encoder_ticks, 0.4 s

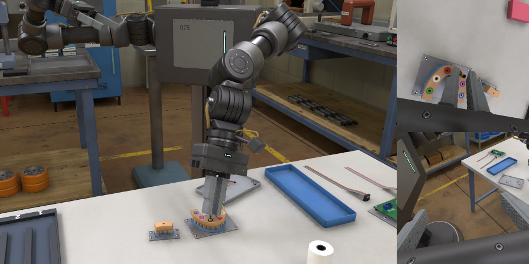R joints 75 64 -26 123 -65 51 -97, 378 -227 340, -8 90 -42, 99 13 10, 110. L joints 103 7 -137 48 -39 17 -167, 810 213 52, 50 -3 -87, 63 -68 38, 13. Torso joints 608. Camera 1464 377 480, -89 -26 -37, -28 96 0
2902,2771,1756,3442,1303,2626,942,110,3218,2132,486,2594,1607,2239,149,13,608

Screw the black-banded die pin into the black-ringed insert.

2902,2771,1757,3442,1304,2626,942,110,3174,2157,660,2550,1490,2157,544,13,608
